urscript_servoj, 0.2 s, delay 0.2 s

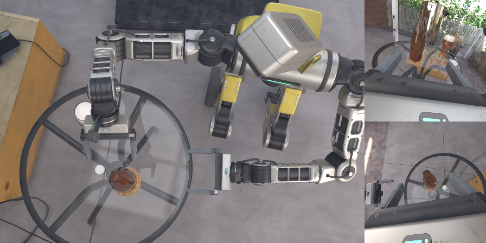R joints 94 80 -46 99 -87 96 7, 435 -422 1044, 64 15 -75, 22 -97 0, 110. L joints 54 12 -66 100 -110 25 -12, 415 -203 866, 16 -98 -9, -99 -16 0, 110. Torso joints 215. Camera 527 -203 2178, -19 -4 -98, -21 98 0
servoj([1.6443, 1.3903, -0.8061, 1.7223, -1.5158, 1.6791, 0.1304]) # right
rq_move(0) # right
servoj([0.9499, 0.2039, -1.1519, 1.7479, -1.9280, 0.4288, -0.2107]) # left
rq_move(1) # left
set_torso([0.215])

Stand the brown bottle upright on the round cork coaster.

halt
